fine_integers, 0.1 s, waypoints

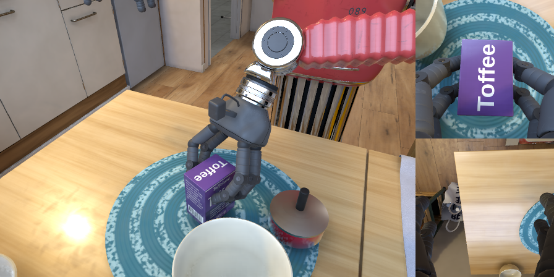R 401 -425 280, 0 0 -100, 0 100 0, 126, tips 18 -74 147, 18 74 147, -18 74 147, -18 -74 147. L 646 -86 80, 55 -22 -81, -36 -93 1, 44, tips 18 31 146, 18 -29 146, -18 -29 146, -18 31 146. Camera 938 51 430, -71 -35 -62, -43 90 -1
40139,-42484,28006,-12,-31395,-4,12610,1842,-7385,14667,1842,7366,14673,-1842,7366,14673,-1842,-7366,14673,64602,-8606,7971,28318,-5236,9209,4371,1842,3102,14617,1842,-2869,14606,-1842,-2905,14616,-1842,3063,14620

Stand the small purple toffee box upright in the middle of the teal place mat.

40125,-42491,28049,-11,-31408,-3,12610,1842,-7381,14669,1842,7362,14675,-1842,7362,14675,-1842,-7362,14675,64544,-8613,6624,28375,-5330,9195,2964,1842,1796,14263,1842,-814,14026,-1842,-853,13974,-1842,957,14066
